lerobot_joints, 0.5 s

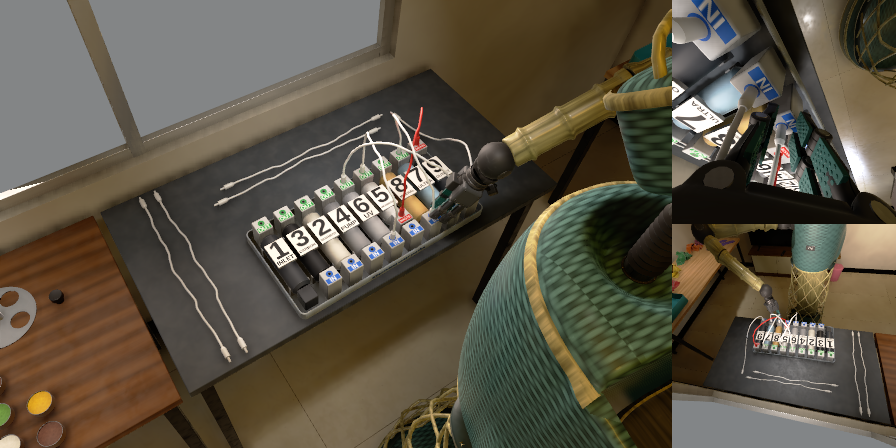R joints 95 51 49 127 -126 -38 37, 566 -138 109, 21 34 -92, -81 59 3, 26. Torso joints 824. Base. Camera -112 503 1295, 52 -25 -82, -42 -91 2
{"j1.pos": 95.3, "j2.pos": 51.1, "j3.pos": 48.9, "j4.pos": 127.0, "j5.pos": -125.7, "j6.pos": -38.1, "j7.pos": 36.6, "grip.pos": 23, "t1.pos": 824.5, "forward.pos": 0.0, "left.pos": 0.0, "turn_left.pos": 0.0}

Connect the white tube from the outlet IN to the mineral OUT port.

{"j1.pos": 96.8, "j2.pos": 51.8, "j3.pos": 48.5, "j4.pos": 127.8, "j5.pos": -124.3, "j6.pos": -38.3, "j7.pos": 35.6, "grip.pos": 24, "t1.pos": 824.5, "forward.pos": -0.1, "left.pos": 0.0, "turn_left.pos": 0.0}
